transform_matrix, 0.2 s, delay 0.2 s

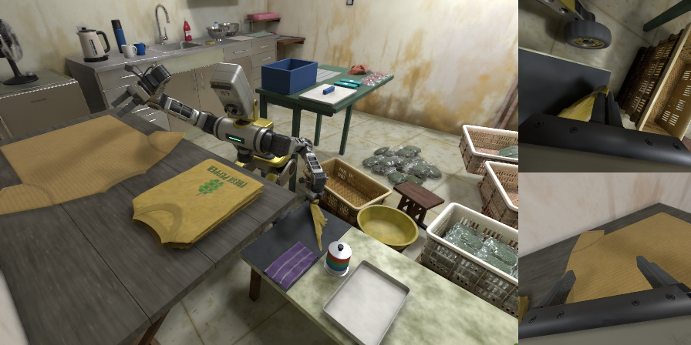R 515 -226 640, 81 -35 -46, -39 -92 1, 110. L -70 368 51, -31 -21 -93, -94 19 27, 3. Base. Camera 1018 773 1003, -68 -47 -56, -56 83 -2
right matrix: 0.430 -0.392 0.814 0.515 -0.172 -0.920 -0.352 -0.226 0.887 0.012 -0.463 0.640; gripper: 0.110
left matrix: -0.115 -0.944 -0.310 -0.070 -0.959 0.186 -0.212 0.368 0.258 0.274 -0.927 0.051; gripper: 0.003
base: 0.000 0.000 0.000

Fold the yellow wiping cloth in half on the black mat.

right matrix: 0.429 -0.392 0.814 0.514 -0.172 -0.920 -0.352 -0.226 0.886 0.011 -0.463 0.641
left matrix: -0.119 -0.935 -0.335 -0.082 -0.952 0.203 -0.227 0.360 0.281 0.292 -0.914 0.052; gripper: 0.000
